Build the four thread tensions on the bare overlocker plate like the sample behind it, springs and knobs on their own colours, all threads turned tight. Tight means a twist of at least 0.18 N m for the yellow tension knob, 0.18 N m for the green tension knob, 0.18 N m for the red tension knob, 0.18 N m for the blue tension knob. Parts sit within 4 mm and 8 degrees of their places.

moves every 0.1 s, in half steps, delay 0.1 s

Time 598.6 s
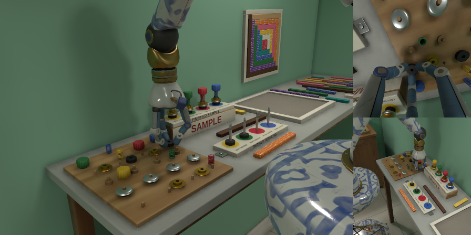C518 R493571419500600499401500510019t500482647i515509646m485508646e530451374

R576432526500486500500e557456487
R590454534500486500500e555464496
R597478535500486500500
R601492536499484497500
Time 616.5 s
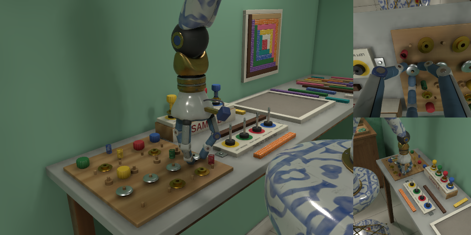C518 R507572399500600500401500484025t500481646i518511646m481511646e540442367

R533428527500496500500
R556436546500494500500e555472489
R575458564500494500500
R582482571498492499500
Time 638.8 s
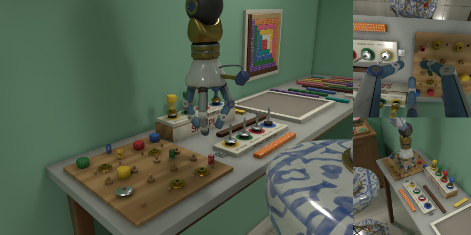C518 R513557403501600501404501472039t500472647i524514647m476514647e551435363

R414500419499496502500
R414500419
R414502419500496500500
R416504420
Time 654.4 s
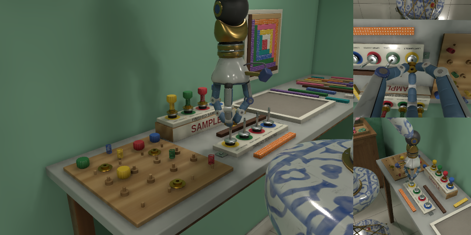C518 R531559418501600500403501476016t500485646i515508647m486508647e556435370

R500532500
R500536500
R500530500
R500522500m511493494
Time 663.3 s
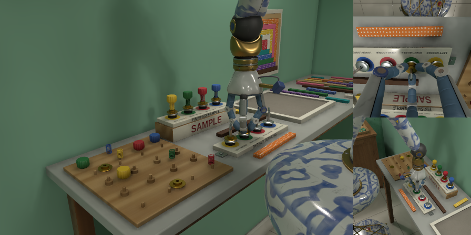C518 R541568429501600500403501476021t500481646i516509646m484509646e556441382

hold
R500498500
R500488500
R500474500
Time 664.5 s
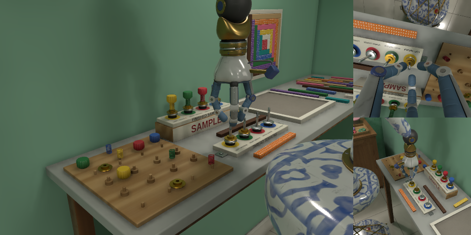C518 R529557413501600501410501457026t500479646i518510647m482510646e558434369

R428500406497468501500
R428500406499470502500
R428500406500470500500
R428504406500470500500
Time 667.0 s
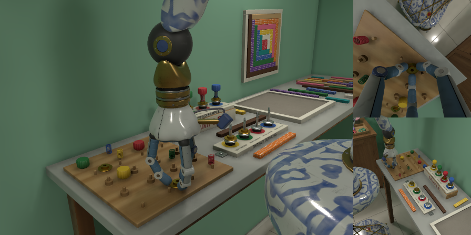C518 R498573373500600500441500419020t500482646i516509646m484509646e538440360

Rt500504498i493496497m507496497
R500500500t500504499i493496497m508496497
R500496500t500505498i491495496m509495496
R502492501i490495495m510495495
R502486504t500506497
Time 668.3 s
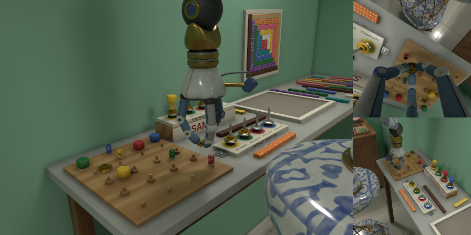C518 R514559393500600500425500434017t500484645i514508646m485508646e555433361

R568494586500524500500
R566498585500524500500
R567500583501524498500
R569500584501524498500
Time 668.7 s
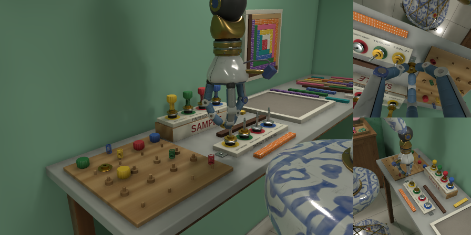C518 R528556410499600499415499447017t500484645i514508646m485508646e560433366

R567498583501524498500
R567498583501524498500e502514537
R565500579501524498500e502516537
R559500573503522499500e503518538
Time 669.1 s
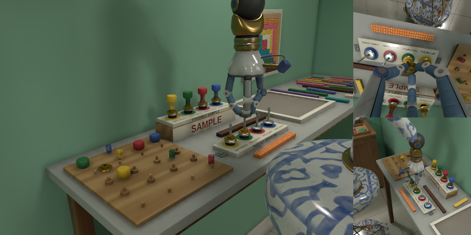C518 R543556427500600499407500463017t500484645i514508646m485508646e561435374

R544500553501518498500
R525498531501512498500
R509500511
hold
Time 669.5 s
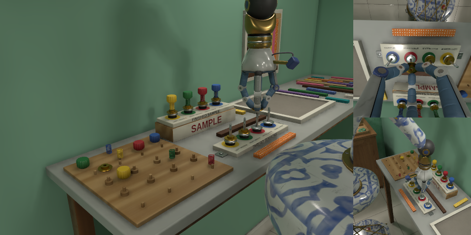C518 R552556439501600499403500475017t500484645i514508646m485508646e562438381

R500500500
hold
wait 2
R500502500
R498506499
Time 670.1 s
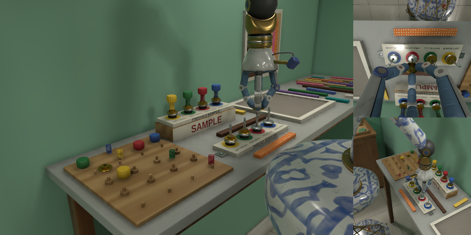C518 R553556439501600500403501476017t500484645i514508646m485508646e562438381

R498508499
R498506499
R500504500
R500504500
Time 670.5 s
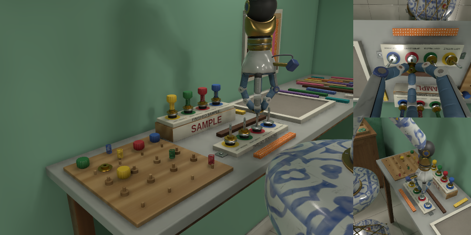C518 R552558439501600500403501476017t500484645i514508646m485508646e562439382

R500506500
hold
R500504500
hold
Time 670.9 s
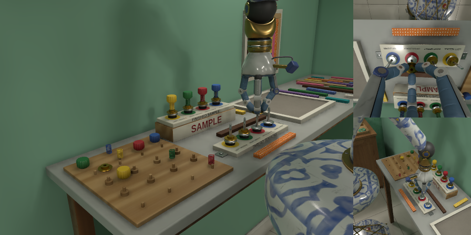C518 R552559439501600500403501476017t500484645i514508646m485508646e561439382

hold
hold
R500510500
R500520500
R500530500
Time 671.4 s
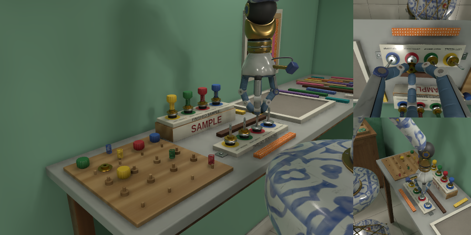C518 R552560439501600500403501476017t500484645i514508646m485508646e561439383

R500534500
R501530498
R501522498i491495495
R500512500t500503499i494497497m506497497
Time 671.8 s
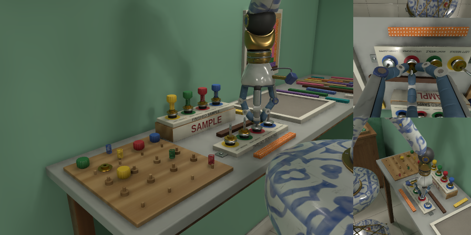C518 R552566439501600500403501476017t500484645i514508646m485508646e560442387

R500506500t500499500i499500499m501500499
Rt500496501i503502501m497502501
Rt500495501i504503501m496503501
hold
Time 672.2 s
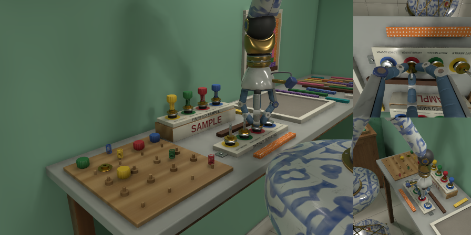C518 R552568439501600500403501476018t500482646i515508646m485508646e560443388

hold
R500488500501500503500
R500474500
R500454500
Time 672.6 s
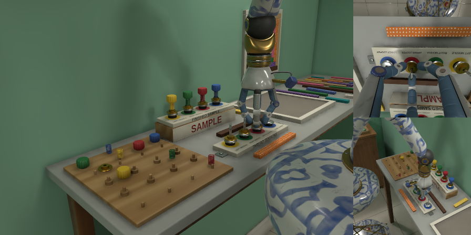C518 R552567439500600500403500476026t500479647i518511647m482511647e560442387

R496444499500502500500
R481458489500510500500
R461482479500518500500
R432496465500524500500
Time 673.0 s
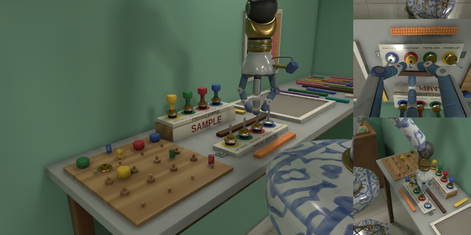C518 R551558438500600500402500479027t500479647i518511647m481511647e562438381

R410498455500528500500
R397498449500532500500
R394500446499532502500
R394500446499532502500e452506468
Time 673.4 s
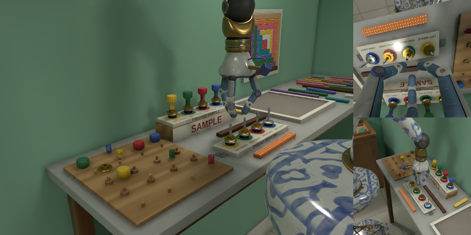C518 R534557430500600501400500498027t500479647i518511647m481511647e555438376

R395500445500532500500
R395500445500532500500
R396500447501532503500
R396500447501532503500
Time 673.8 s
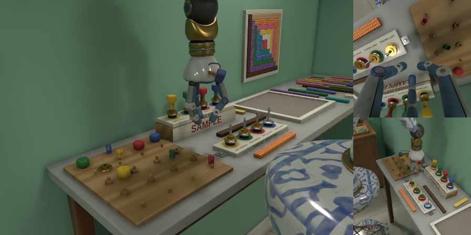C518 R512557419500600500402500521027t500479647i518511647m481511647e545439369

R395500445499532502500
R395500445500532500500
R397500446502532501500
R396500447501532503500
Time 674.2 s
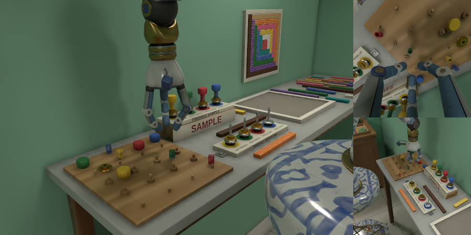C518 R490557408500600500410500543027t500479647i518511647m481511647e535443363

R396504447501532503500
R400522448499532502500e437548468
R409540452499530502500e435556471
R434542466502524501500e452546482
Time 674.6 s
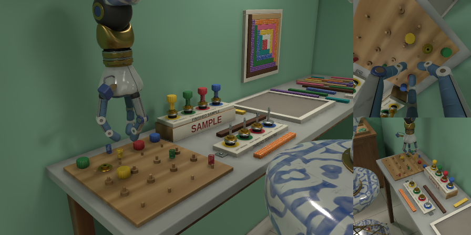C518 R468559397500600500422500562027t500479647i518511647m481511647e523451357

R463534483502516501500e471530493
R484518494501508503500
R496506499
hold
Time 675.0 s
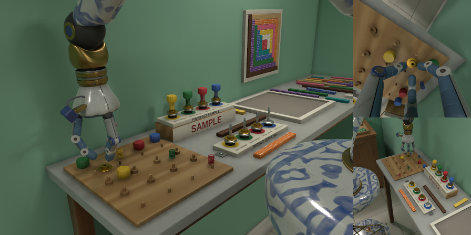C518 R459566392500600501431500572027t500479647i518511647m481511647e515459355

hold
hold
R502508501
R503516499
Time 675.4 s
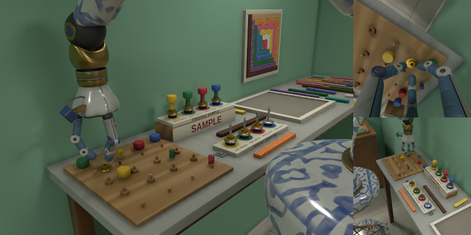C518 R458566392500600501431499572027t500479647i518511647m481511647e515458355

R503524499
R502524501
R500520500
R500512500t500503500i497498500m502499500
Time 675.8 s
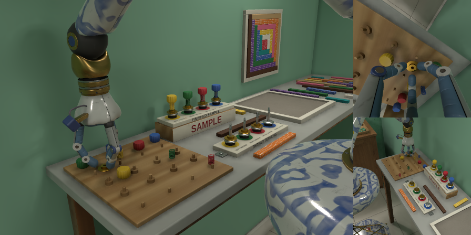C518 R459571392500600501431499572027t500479647i518511647m481511647e514460355

R500508500t500505500i495497500m504497500
Rt500505500m504497500
R500502500t500505500i496498500m505497500
Rt500502499i497498498m503498498
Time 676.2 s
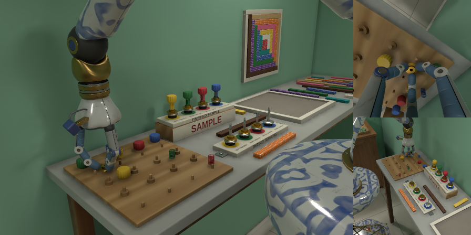C518 R459572392500600501431499572018t500483647i514508647m485508647e513461356

Rt500505497i493496496m507496496
Rt500508496i489494494m511494494
hold
R501500498
R501498498
R502492501498500499500t500506497i491494495m510495495
R503486502t500505498i492495496m508496496
R515474510498494499500
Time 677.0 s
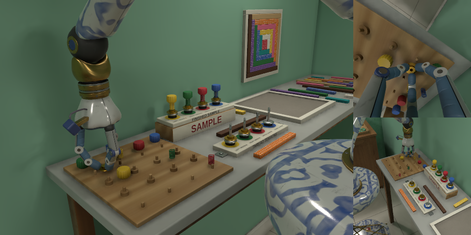C518 R459572392500600500431500572016t500485646i514508646m485508647e514461356

R533464519498486499500
R561456535500480500500
R582454547500476500500
R593456552500474500500
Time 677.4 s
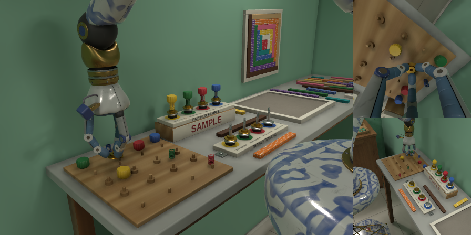C518 R465565396500600500425500566016t500485646i514508646m485508647e519455358

R594460553498474499500t500506497i491494495m510495495
R596470554499474497500t500507497i490494495m511494495
R597482553499474497500i489494494m511494494
R596494554499474497500e543480522
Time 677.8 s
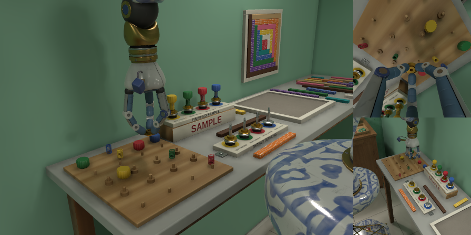C518 R485557407500600500414500551016t500485646i514508646m485508647e532445363

R595498556500474500500e539484524
R596500554500474500500
R596498554501474498500
R594500553499474497500
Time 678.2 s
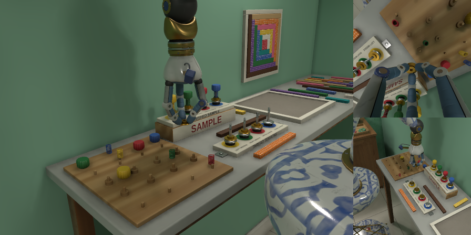C518 R505556418499600500406499533016t500485646i514508646m485508647e542440368

R594500553499474497500
R596500554500474500500
R596498554500472500500
R594498553501472498500
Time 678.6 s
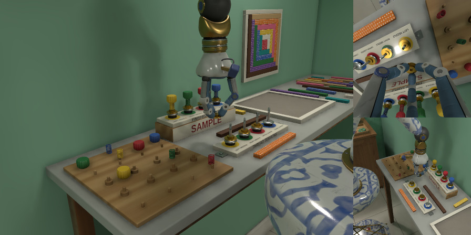C518 R525557429500600500401500515016t500485646i514508646m485508647e551439374

R594500553501474498500
R594500553501474498500
R594500553498474499500
R591500551500474500500
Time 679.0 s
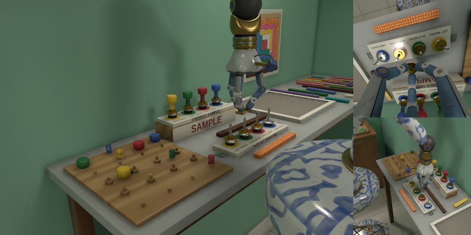C518 R545556440500600500400500496016t500485646i514508646m485508647e559439381

R584500546500476500500e526510529
R560500533501480498500e516508520
R533498519501486498500
R514500507t500506497i491495495m510495495
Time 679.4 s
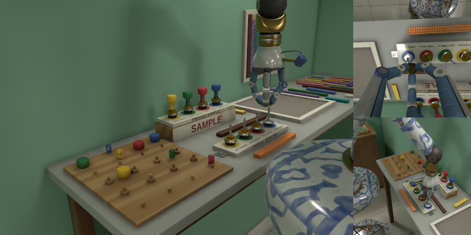C518 R562556449500600500402500479016t500485646i514508646m485508647e565441387

Rt500505498i492496496m508496496
R500500500
hold
hold
R498502499
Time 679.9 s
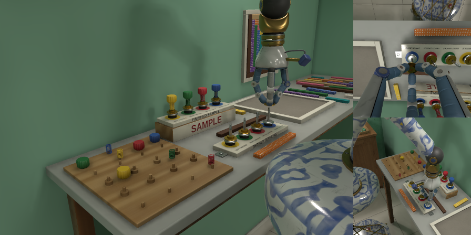C518 R563556450500600500403500476016t500485646i514508646m485508647e566441388

R498506499
R498508499
R500506500
R501504498
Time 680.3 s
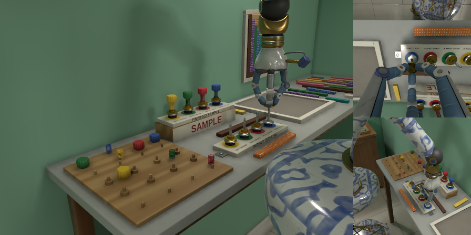C518 R563558450500600500403500476016t500485646i514508646m485508647e565442388

R501504498
R500504500
R500504500
hold
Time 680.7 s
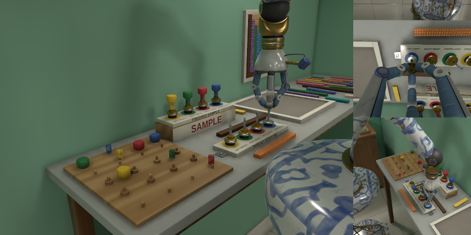C518 R563559450500600500403500476016t500485646i514508646m485508647e565442389

R500502500
hold
hold
R500510500
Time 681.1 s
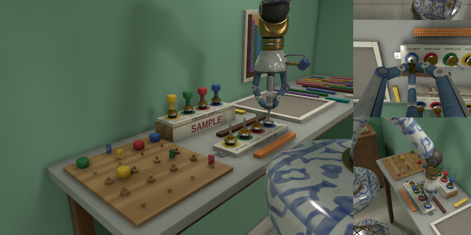C518 R563559450500600500403500476016t500485646i514508646m485508647e565442389

R500522500
R500532500
R498534499
R498530499
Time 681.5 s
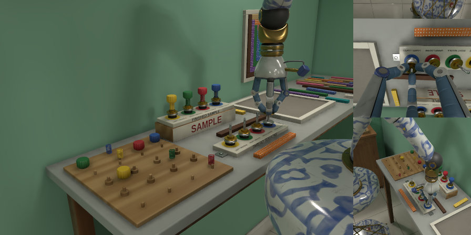C518 R563564450500600500403500476016t500484646i514508646m485509647e565444391

R500522500
R502512501t500502498i495497497m505497497
Rt500498500i501500499m500500499
Rt500495500i504502500m497502500
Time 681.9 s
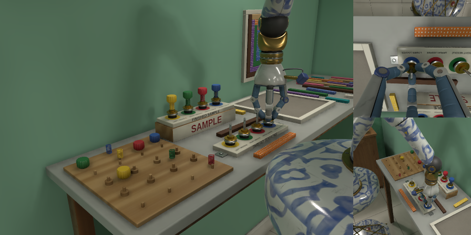C518 R563568450500600500403500476016t500484646i514508646m485508646e564446394

R500500500t500495501i505503501
Rm497502501
hold
R500498500t500501500i499500500m500499500
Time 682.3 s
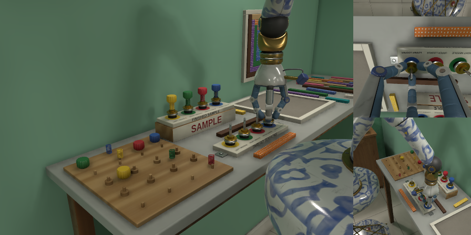C518 R563568450500600500403500476025t500479647i518510647m482510647e564446394

R500488500i499500500m501500500
R500474500
R500454500
R497444498
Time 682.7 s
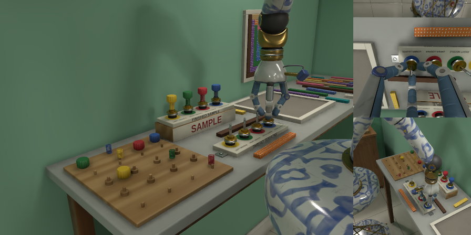C518 R563565449500600500403500476024t500480647i517510647m483510647e565445393

R484458492500502500500
R465480484500504500500
R437494472500508500500
R411500460500510500500
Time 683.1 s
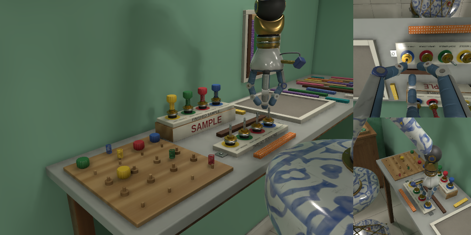C518 R558557447500600501402500478024t500480647i517510647m483510647e564441387

R397500453500510500500
R393500451500510500500
R393500451499510502500
R393500451499510502500e454504472
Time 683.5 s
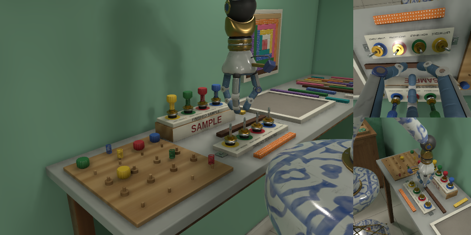C518 R537557438501600501401501486024t500480647i517510647m483510647e557440381

R393500451500510500500
R393500451500510500500
R395500452499510502500
R395500452499510502500
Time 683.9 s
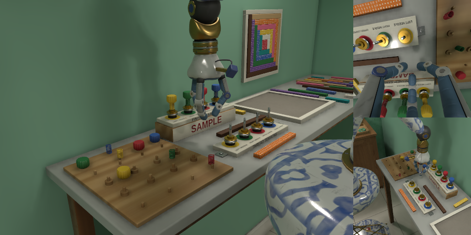C518 R515557428501600500400501493024t500480647i517510647m483510647e547441376

R393500451500510500500
R393500451500510500500
R393500451499510502500
R393500451501510503500
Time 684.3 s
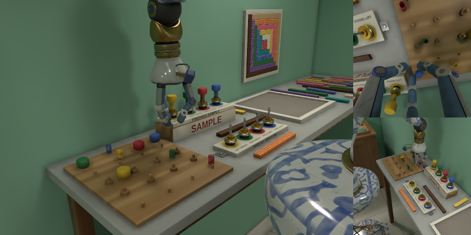C518 R493558418501600500400501500024t500480647i517510647m483510647e537445371

R394500454501510503500
R398504454502510501500e446536476
R416522461500508500500e447540482
R436540470499506502500e454540489
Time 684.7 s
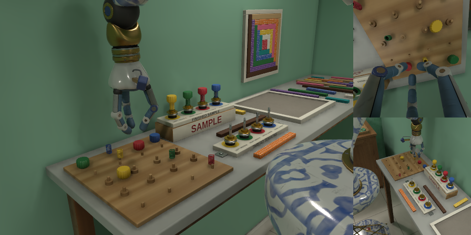C518 R471558408501600500400501508024t500480647i517510647m483510647e527451367

R467542485501504503500
R488532497501502503500
R500516500
R502506501
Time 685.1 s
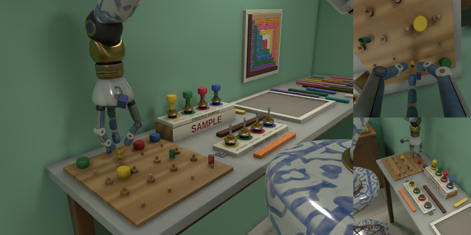C518 R465566405501600500401501510024t500480647i517510647m483510647e519458366

hold
hold
R500506500
R498514499
